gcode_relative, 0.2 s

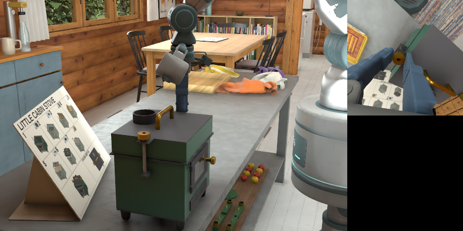R 522 96 255, 0 1 -100, -2 100 1, 29. Base. Camera 479 1291 590, 5 -96 -29, -100 -5 0

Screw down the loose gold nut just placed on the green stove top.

G91 G1 X2.4 Y-1.0 Z0.0 A0.2 B0.2 C-10.8 S0.9
